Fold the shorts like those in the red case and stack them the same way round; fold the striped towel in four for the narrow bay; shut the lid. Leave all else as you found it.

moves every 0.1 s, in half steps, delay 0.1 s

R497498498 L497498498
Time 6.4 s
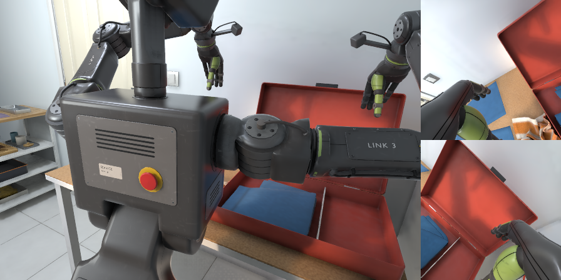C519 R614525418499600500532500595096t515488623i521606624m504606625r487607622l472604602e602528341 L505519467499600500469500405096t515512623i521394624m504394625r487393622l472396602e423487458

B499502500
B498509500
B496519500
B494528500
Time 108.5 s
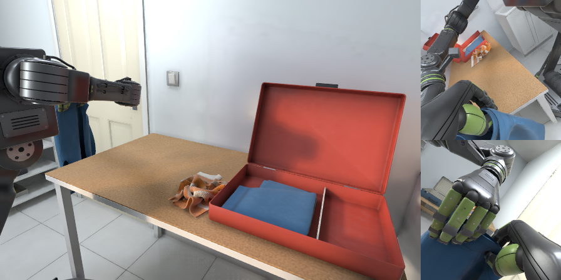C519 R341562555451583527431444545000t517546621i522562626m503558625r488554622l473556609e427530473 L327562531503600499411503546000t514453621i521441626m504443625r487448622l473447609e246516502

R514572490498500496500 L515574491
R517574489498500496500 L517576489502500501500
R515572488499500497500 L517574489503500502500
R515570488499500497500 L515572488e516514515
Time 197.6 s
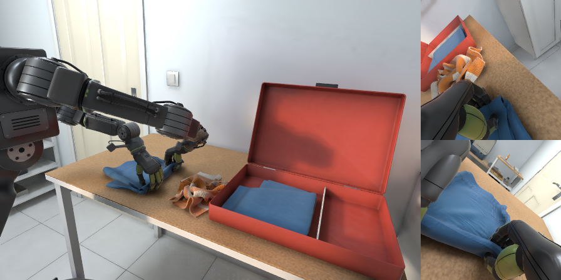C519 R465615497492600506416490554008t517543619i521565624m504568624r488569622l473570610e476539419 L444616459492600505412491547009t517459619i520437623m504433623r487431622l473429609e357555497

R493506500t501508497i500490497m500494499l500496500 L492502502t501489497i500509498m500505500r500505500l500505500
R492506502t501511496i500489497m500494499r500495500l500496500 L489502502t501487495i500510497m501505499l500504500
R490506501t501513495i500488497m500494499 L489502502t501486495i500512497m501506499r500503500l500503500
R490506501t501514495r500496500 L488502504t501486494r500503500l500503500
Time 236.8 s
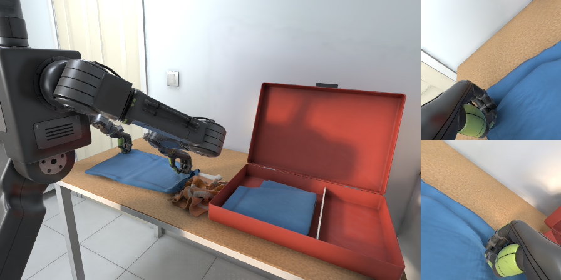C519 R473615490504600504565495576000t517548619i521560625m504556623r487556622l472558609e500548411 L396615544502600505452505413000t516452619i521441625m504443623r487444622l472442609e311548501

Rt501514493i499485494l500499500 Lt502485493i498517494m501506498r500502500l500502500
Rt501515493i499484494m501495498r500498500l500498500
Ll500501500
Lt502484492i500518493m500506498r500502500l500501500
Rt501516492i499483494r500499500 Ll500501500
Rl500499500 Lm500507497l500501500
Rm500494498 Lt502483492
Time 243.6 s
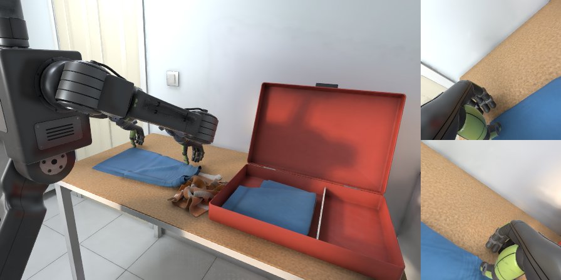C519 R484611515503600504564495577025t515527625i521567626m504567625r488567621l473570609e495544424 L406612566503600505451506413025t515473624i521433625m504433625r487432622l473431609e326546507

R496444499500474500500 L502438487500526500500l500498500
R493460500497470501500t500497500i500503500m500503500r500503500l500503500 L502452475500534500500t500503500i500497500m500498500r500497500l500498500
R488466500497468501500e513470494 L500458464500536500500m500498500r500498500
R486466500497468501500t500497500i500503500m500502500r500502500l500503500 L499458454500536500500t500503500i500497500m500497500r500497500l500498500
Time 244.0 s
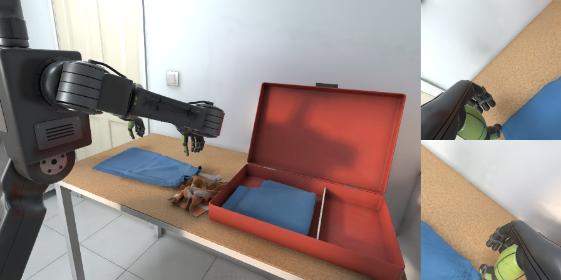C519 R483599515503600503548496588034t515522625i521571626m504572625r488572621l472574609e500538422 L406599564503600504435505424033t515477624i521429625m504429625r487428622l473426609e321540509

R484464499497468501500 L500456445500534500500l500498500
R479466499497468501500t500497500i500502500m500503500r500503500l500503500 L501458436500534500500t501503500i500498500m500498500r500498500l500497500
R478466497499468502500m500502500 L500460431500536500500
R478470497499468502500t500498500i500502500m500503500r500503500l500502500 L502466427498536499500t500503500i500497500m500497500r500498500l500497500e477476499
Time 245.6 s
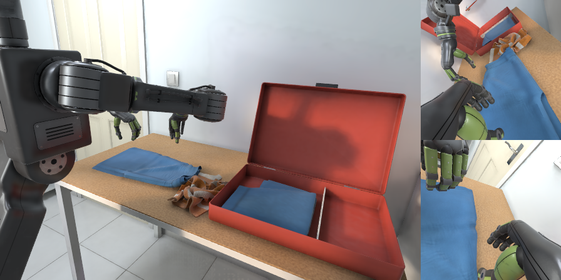C519 R465585515502600498459503591047t515516625i521578626m504578625r488578621l473580610e501528425 L411584509505600499402505521047t515484624i521422625m504422625r487422622l473420609e311533508

R473496497497472501500 L516498420500534500500
R472496496498470499500t500499500i500501500r500501500l500501500 L516498417500536500500l500499500
R473496494498470499500 L517498416500536500500
R473496494498472499500 L518498418500534500500e544506510
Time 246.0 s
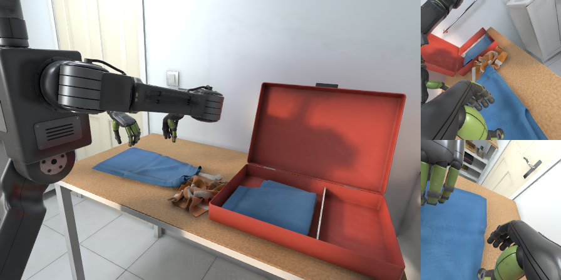C519 R459584515503600497440504580048t515515625i521579626m504579625r488579621l473581610e498529428 L414584492505600498412505546049t515485624i521421625m504421625r487421622l473419609e317535509

R477498495498478499500 L514498431500528500500
R483498496500484500500 L510498449499520502500
R489496498500492500500 L504498472498510499500
R497496498 L501498491
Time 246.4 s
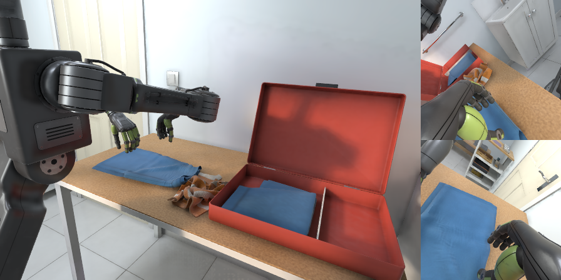C519 R455584515504600497427505568049t515515625i521579626m504579625r488580621l473582610e496530431 L417584478504600497423505564049t515485624i521421625m504421625r487421622l473418609e325536511

L499498497500500500500
hold
hold
B500500501
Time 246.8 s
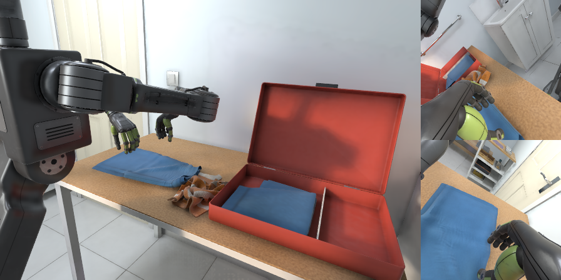C519 R454584515504600496426505567049t515515625i521579626m504579625r488580621l473582610e496530432 L417584477504600497424505565049t515485624i521421625m504421625r487421622l473418609e326537511

B503503509
B508509525
B513515542
B517520555
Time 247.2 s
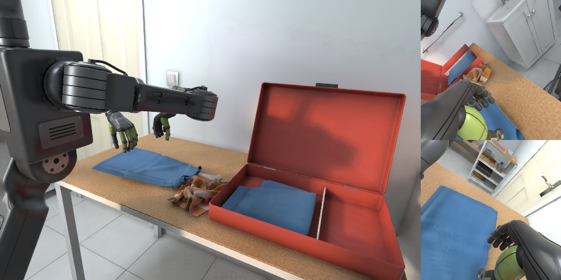C519 R449584520504600497423505564049t515515625i521579626m504579625r488580621l473582610e494530437 L413584480504600497421504561049t515485624i521421625m504421625r487421622l473418609e322537511

R492500505 B520524564
B520525567
B519523563
B516520555
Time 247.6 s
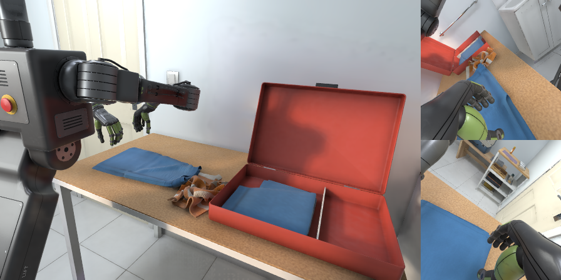C519 R418584544505600497412505548049t515515625i521579626m504579625r488580621l473582610e480530469 L391584499505600497411505545049t515485624i521421625m504421625r487421622l473418609e297537509

B513515543
B508509527
hold
hold
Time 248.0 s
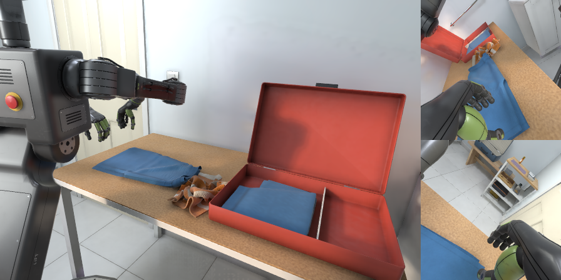C519 R399584554505600498408506538049t515515625i521579626m504579625r488580621l473582610e468530489 L377584505505600498406506535049t515485624i521421625m504421625r487421622l473418609e280537505

hold
hold
hold
hold
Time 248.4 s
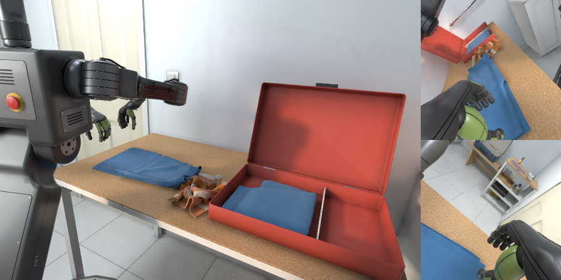C519 R401584553505600498408505538049t515515625i521579626m504579625r488580621l473582610e467530489 L379584505505600498407505535049t515485624i521421625m504421625r487421622l473418609e280537505

hold
hold
hold
hold
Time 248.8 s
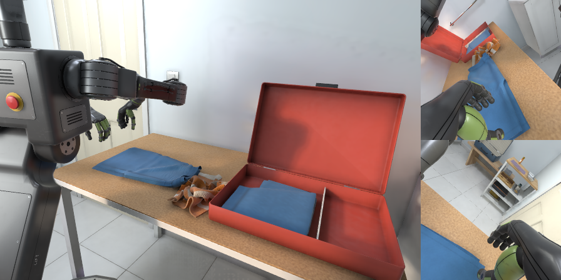C519 R400584553505600498408505538049t515515625i521579626m504579625r488580621l473582610e467530489 L378584505505600498407505535049t515485624i521421625m504421625r487421622l473418609e280537505

R496508499i500499500l500499500 L500514500l500501500
R492522502t500501500r500498500l500498500 L498532503t500499500r500501500l500502500
R486538503t500506500i500497500m500498500 L496552507501500503500t501494500i500503500m500501500
R483548503t500503500i500497500m500497500r500497500l500497500 L495566508t500497500m500503500r500503500l500503500
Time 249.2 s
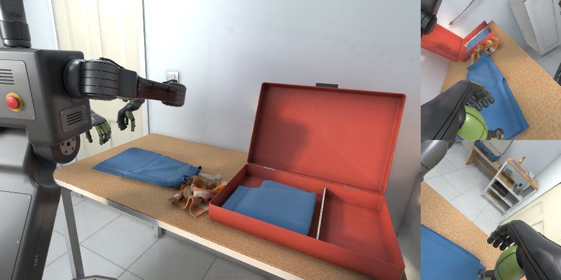C519 R399587554505600498408505538048t515515625i521578626m504579625r488579621l473580610e466531490 L378589506505600498407505535048t515485624i521421625m504421625r487421622l473419609e280538505

R482552502t500508499i500495500 L497570508502500501500t501492499i500504500
R483554503t500501500i500498500m500497500r500497500l500497500 L497570508503500502500t500499500m500503500r500503500l500503500
R489558502t500505499i500497499 L498566503502500504500t500495500i500503500
R493560500t500498500i500500499m500499500 L499560502t499502500i499500500m501500500
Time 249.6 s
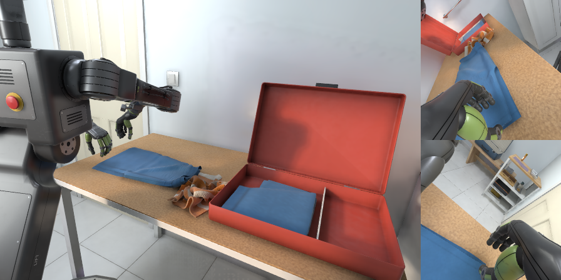C519 R396598555505600498408505538039t515521624i521574626m504575625r488576621l473578610e461537491 L377603508503600499406503535039t516479624i521425625m504424625r487424622l473422609e282545503

R498552499i500501500 L498546499m500501500
R498536499e486516500 L498530499502500501500t500503500i500499500
R499518497e493506500 L501520498m500501500e506504502
Re497502501 L501516498e506502502
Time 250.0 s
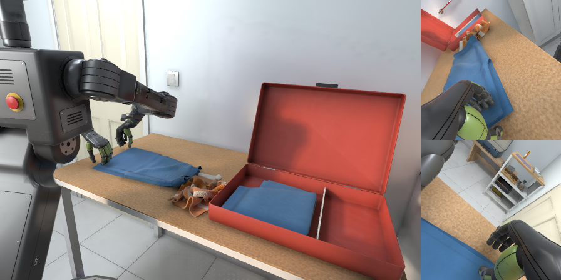C519 R395610555505600498408506538040t515520624i521575625m504574625r488575621l473577610e457543490 L377614508501600499406502535040t515480624i521426625m504426625r487425622l473423609e284550501

R501498498
L499502497
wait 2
L495502492m500499501
L493502486i500499501
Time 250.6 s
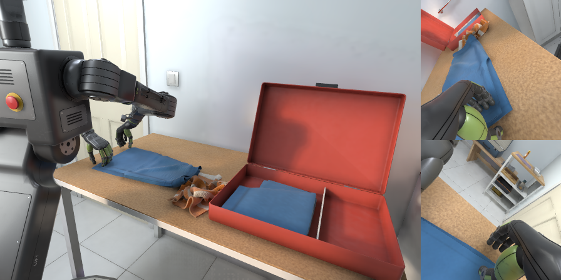C519 R395610555505600498408506538040t515519624i521575625m504574625r488575621l473577610e457543490 L377615508502600500406502535039t515481624i521426625m504426625r487425622l473423609e284550501

L491500480
L490500479
L489502481m500499500
L489502481
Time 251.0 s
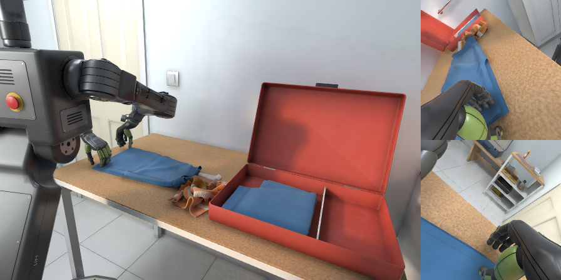C519 R395610555505600498408506538040t515519624i521575625m504574625r488575621l473577610e457543490 L376615506502600500406502535040t515481624i521425626m504426626r487425622l473423609e282550500

L493502486
hold
hold
R499514497 L499504494498500496500i501500499
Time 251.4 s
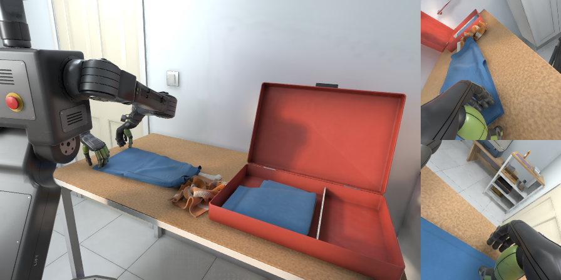C519 R395610555505600498408506538040t515519624i521575625m504574625r488575621l473577610e457543490 L375615504502600500406502535040t515481624i521425626m504425625r487425622l473423609e281550500

R499528497 L501506496495500490500
R499528497 L498506496493500488500
R501516498r500498500l499498500 L498506496495500490500m500499500r500504500l500504500
R504508498t500507499i500497499m500498499r500494500l499495500 L501508496497500493500t500493500i500503500m500502500r500505500l500505500
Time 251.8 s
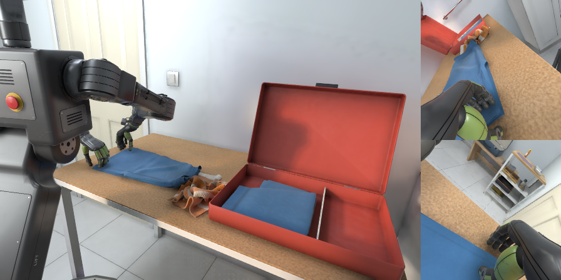C519 R395614555505600498408506538040t515519624i521575625m504574625r488575621l473577610e455545490 L375615504507600498407508535040t515481624i521426625m504426625r487425622l473423609e279551498

R505502496t500504500i500496500m500495500r500496500l500497500 L503508495498502496500t501484497i499508499m500504499
R508500495t500504500i500496500r500497500l500497500 L504508493496502495500t502475494i499512498m500507498
Rt500503501i500497501m500496501r500497500l500496500 L507510493497500493500t502474494i499511498m500506499r500502500l500502500
R505500496498500499500t500503500i500496500m500497500 L508504495497500493500t502482495i500510498m500507499r500504500l500504500
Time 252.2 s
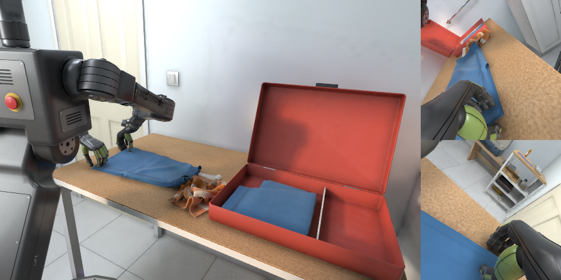C519 R395616555505600498408506538033t515523624i521571625m504570625r488570621l472573610e456546489 L375616503512599495407513535023t515469622i521433624m504429624r487430622l473428609e279552497

R506502494499500497500t500504500i500495500m500495500r500496500l500495500 L505500496499500494500t501487496i500510498m500507499r500506500l500506500
R506502494t500504500i500495500 L505500496499500494500t501490497i500509498m500507499r500506500l500506500
R508500495499500497500t500505499i500497499m500499499r500495500l500496500 L503500495499500494500t501490496i500509497m500506499r500505500l500505500
R508502495t501516496i500491498m500496499r500495500l500495500 L503502495497500493500t501489495i500510497m501506499r500504500l500504500
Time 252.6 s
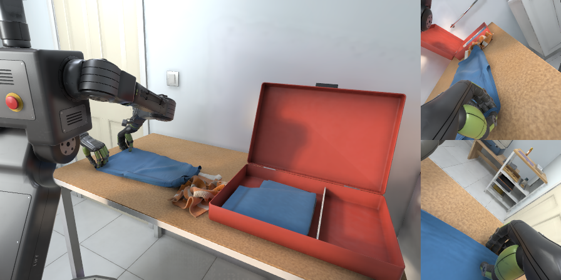C519 R396616555507600498408507538024t515527624i521566625m504565625r488566621l472567610e456546489 L377616503517598494408517535002t517455619i521439623m504437623r487436622l473434609e279553496

R506502494t502526491i499486496m500492498r500495500 L503502495495500492500t501488495i500511497m501506499r500504500l500503500
R506500494499500497500t502526490i499486496m500492498 L503500495497500491500l500503500
R508500495i500489496m500493497r500497500l500497500 L503502495497500491500t501487495i499512497m500505499r500502500
R508498495t502514494i500488496m500494498r500497500l500497500 L505500496497500493500t501486494i499513496m500506499r500502500l500503500
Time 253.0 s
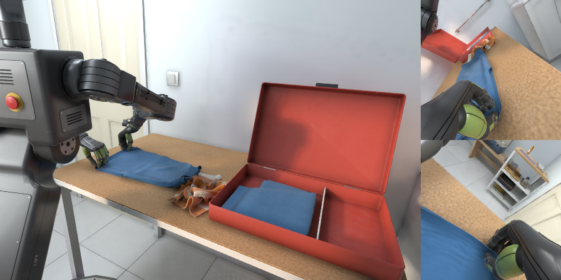C519 R397616554508600497408509538001t516544620i520560624m504560624r488560621l472562610e457545489 L378616503523597492409524534000t517455619i521440624m505440624r487441622l473438609e278555494

R508500495498500499500r500497500l500497500 L506500494i499514495r500503500
Rt502514494i499487495m501494498 L506500494498500499500t501484493m500506498l500503500
Rt502515494i499485495m501493498r500497500l500498500 Li499515495m500506498r500502500
Lr500502500
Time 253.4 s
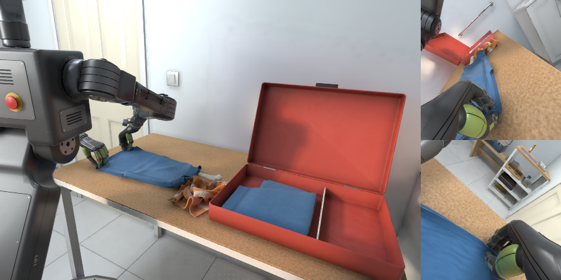C519 R398616554509600496408510538000t516545620i521560625m504560624r488557621l472559610e457545489 L379616502526596491410528534000t517455620i521440625m505442624r487444622l473442609e278556493

Rt502515493m500492498l500498500 Lm500506498l500501500
R504500498t502516492i499484494m500491497r500498500l500498500 Lt501482492i500516494m500507498r500502500l500502500
Ri499483494
Rt502517492r500498500l500498500
Li499517493m500507497r500502500l500501500
Rm500491497 Lt501481491
Ri500483494r500499500
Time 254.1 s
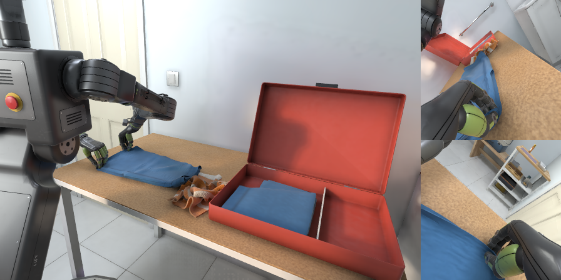C519 R398616554509600496408510538000t516545621i520560626m504558625r488553622l472555610e457545489 L379616502526596491410528534000t517455621i520440625m504443625r487447622l473445609e278557493

Ri500482493m500491496
Rt502518492r500499500l500499500
R505492496m501491496r500499500 L502494497501500503500i500518493
R509480497 L508480495503500507500
R515460495502500501500t502519491r500499500 L515460491503500509500m501508497e509470527
R519440493502500504500i500481493l500499500 L524440489504500512500l500501500
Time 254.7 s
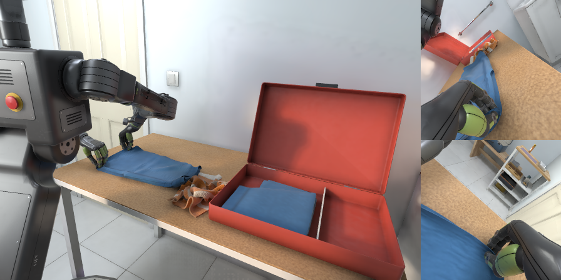C519 R399614553509599496408510538000t516545621i520560626m504558626r488552622l473554610e458544489 L379614502524597491410526534000t517454621i521440626m504443625r487447622l473445609e278555494

R527432489502500504500r500499500e542464491 L530430486504500512500
R533434486502500504500 L537430484503500509500r501501499
R537436484m500490496 L540436483502500508500
R540438483501500503500r500499500 L543438482503500507500r500501500
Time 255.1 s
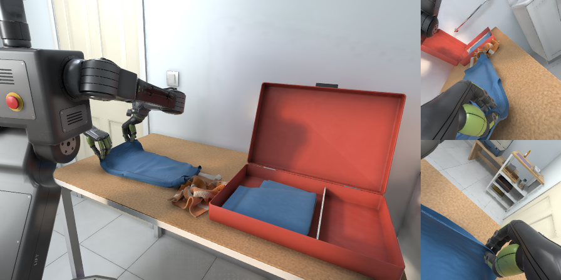C519 R405601552507600498408507538000t517545621i522559626m504558626r488551622l473553610e467537487 L385601500516599494408517535000t518455621i522440626m504444625r487447622l473446609e283548502

R543440482501500503500t501520490l500499500 L543438482503500507500i498519493
R541440484501500503500i498481493m501490495 L541438481503500507500
R540438483 L541438481503500507500t501480490
R537436484501500503500 L540436483503500507500m500507497l499501500
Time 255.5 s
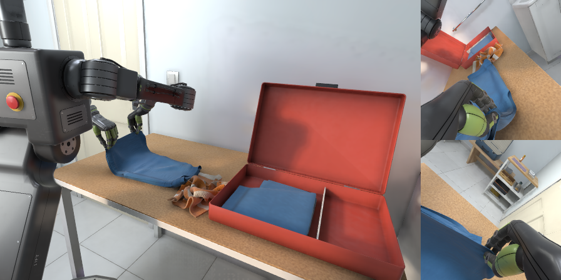C519 R413588549505600499408505538000t518545621i522559626m504557626r488550622l473553610e477532482 L394588497511599496407511535000t517455621i520440626m504445625r487448622l473446609e292542509

R534436484t501521490m500490495r500499500e529468481 L535434482501500506500r500501500
R533434486 L533432483501500506500l500501500
R530434486499500502500 L531432485502500504500i501519493e548452522
R529434485501500503500t501520490l500499500 L530432486502500504500e546454518
